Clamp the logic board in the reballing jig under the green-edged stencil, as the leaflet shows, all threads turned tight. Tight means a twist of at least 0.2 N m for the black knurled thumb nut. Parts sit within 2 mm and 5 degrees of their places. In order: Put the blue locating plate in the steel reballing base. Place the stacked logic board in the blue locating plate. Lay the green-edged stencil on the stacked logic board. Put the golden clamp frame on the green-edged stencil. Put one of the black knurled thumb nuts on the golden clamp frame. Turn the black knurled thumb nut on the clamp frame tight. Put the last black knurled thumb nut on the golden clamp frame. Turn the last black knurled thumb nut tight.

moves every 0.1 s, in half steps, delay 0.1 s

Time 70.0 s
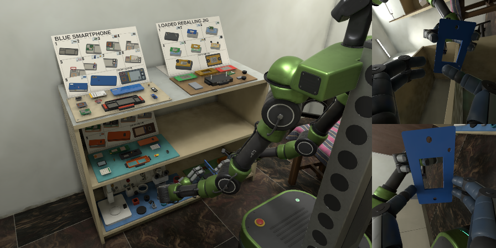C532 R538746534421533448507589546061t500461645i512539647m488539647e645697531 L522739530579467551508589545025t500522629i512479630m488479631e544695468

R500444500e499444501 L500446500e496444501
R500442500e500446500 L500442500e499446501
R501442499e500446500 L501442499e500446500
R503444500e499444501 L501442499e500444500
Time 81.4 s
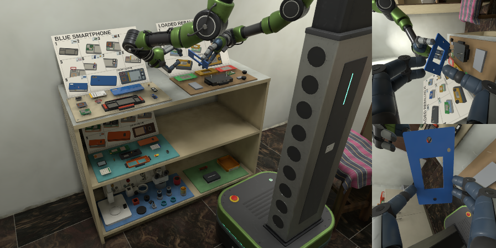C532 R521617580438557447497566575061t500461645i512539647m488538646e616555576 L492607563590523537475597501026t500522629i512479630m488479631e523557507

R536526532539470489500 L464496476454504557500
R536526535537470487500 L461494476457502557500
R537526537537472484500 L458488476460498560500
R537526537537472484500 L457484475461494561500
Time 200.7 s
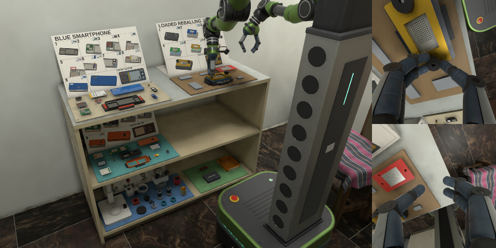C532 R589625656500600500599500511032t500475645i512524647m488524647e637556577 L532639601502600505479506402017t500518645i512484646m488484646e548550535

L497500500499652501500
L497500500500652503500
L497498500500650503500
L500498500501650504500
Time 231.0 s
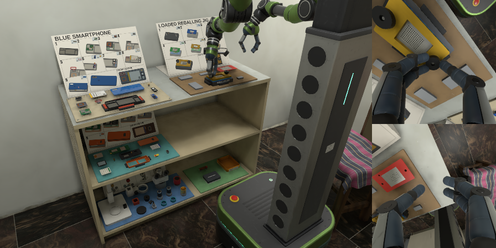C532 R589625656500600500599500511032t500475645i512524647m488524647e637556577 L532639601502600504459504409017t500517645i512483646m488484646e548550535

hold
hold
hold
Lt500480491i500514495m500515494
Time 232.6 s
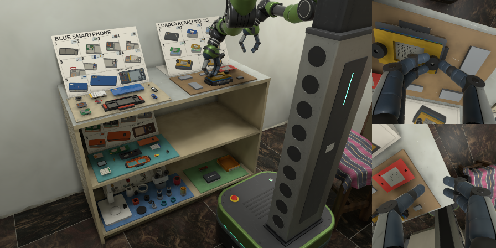C532 R589625656500600500599500511032t500475645i512524647m488524647e637556577 L532639601504600502413505450014t500516644i512484646m488485646e551554528

L503496500501562501500
L503496497501562501500
L503496497501564501500
L503496497501564501500
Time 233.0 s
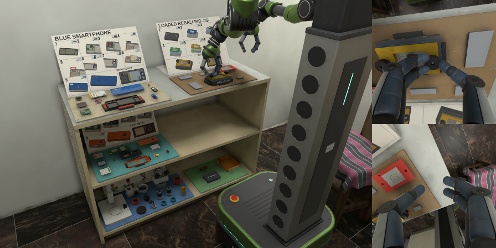C532 R589625656500600500599500511032t500475645i512524647m488524647e637556577 L532639601505600501402505482014t500516644i512484646m488486646e552556522

L503496497501564501500
L503496497500562500500
L502496496500560500500
L502496496501550501500
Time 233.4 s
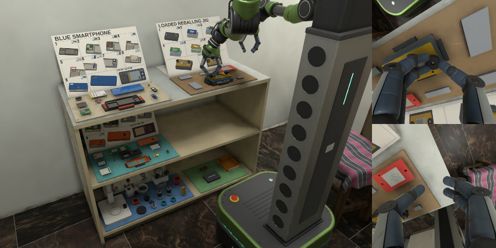C532 R589625656500600500599500511032t500475645i512524647m488524647e637556577 L532639602505600499401505512014t500516644i512483646m488487645e552557517

L502496496501538501500
L502496496501530501500
L500496494500526500500
L500496494500524500500
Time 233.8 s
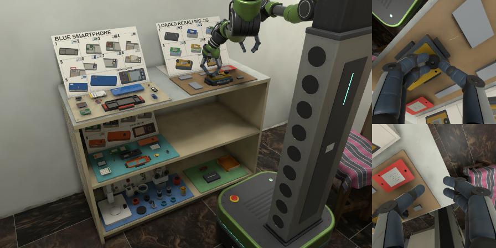C532 R589625656500600500599500511032t500475645i512524647m488524647e637556577 L532639602504600499405504530014t500516644i512483646m488487645e552558514

L500498497500498500500t500471484i500525488m500521489
hold
hold
hold
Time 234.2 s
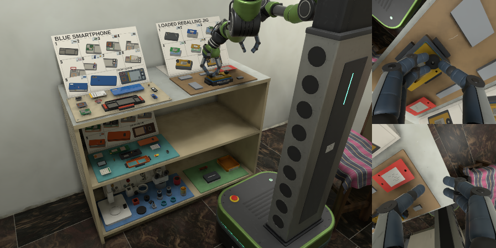C532 R589625656500600500599500511032t500475645i512524647m488524647e637556577 L532639602504600499404504529014t500516644i512483646m488487645e552558515

hold
Lt500475487i500522490m500518491
Lt500489496i500510497m500508497
Lt500501500i500499500m500499500
Lt500502500i500498500m500498500
Lt500503500i500498500m500497500
Lt500503500i500497500m500496500
Lt500505500i500495500m500492500
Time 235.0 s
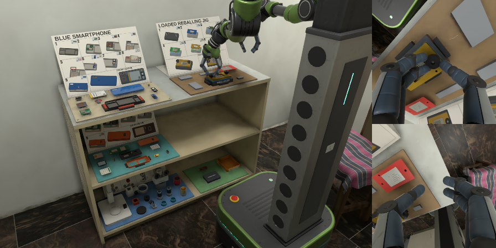C532 R589625656500600500599500511032t500475645i512524647m488524647e637556577 L532639602504600498404504529021t500520644i512480646m488484646e552558515

Lt500505501i500496500m500491501
Li500498500
Lm500497501
hold
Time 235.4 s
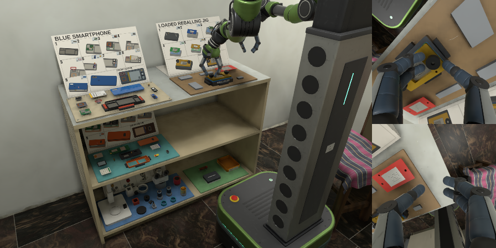C532 R589625656500600500599500511032t500475645i512524647m488524647e637556577 L532639602504600499404504529032t500524645i512476646m488476647e552558515

Lm500501500
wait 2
L500490497t500507500i500493500m500494500
L499478496t500510500i500491500m500491500
L495448489
L487422471
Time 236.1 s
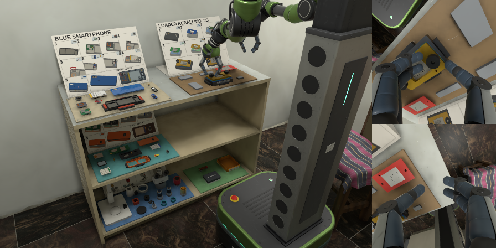C532 R589625656500600500599500511032t500475645i512524647m488524647e637556577 L532636601504600499404504529047t500533645i512469647m488469647e552558513

L469406438
L452408405
L442430382494500497500
L440456378492500497500
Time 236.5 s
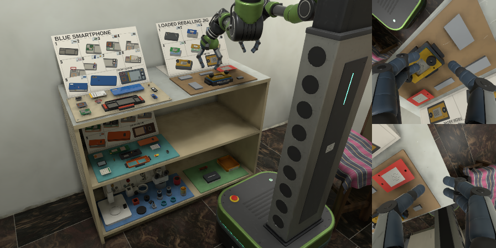C532 R589625656500600500599500511032t500475645i512524647m488524647e637556577 L527623592504600499404504529050t500534645i512467647m488467647e552560499

L452480402496500498500
L468492434503500503500
L483496464
hold
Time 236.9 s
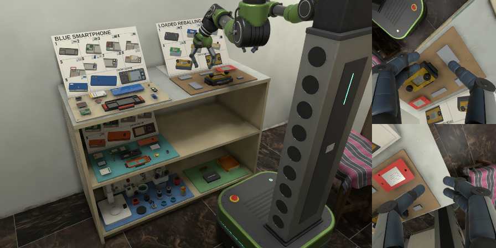C532 R589625655500600500599500511032t500475645i512524647m488524647e637556577 L519620577505600498404505529050t500534645i512467647m488467647e554560488

hold
hold
L500500497
hold
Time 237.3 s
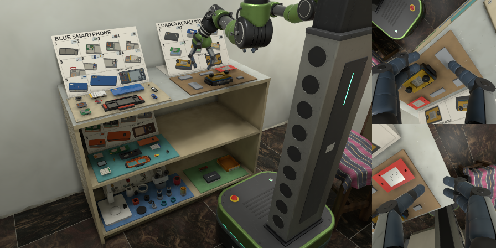C532 R589625656500600500599500511032t500475645i512524647m488524647e637556577 L519619576504600498404504529050t500534645i512467647m488467647e555560488

hold
hold
hold
hold
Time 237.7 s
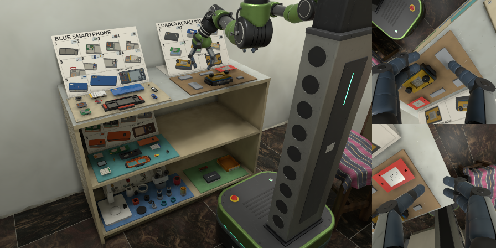C532 R589625656500600500599500511032t500475645i512524647m488524647e637556577 L519620576504600498404504529050t500534645i512467647m488467647e555560488

hold
hold
hold
hold
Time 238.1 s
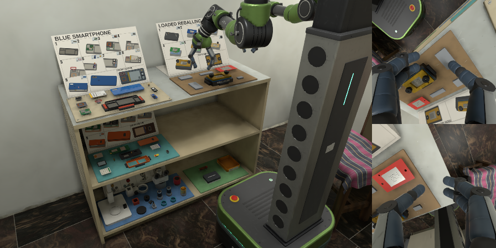C532 R589625656500600500599500511032t500475645i512524647m488524647e637556577 L519620576504600498404504529050t500534645i512467647m488467647e555560488

done
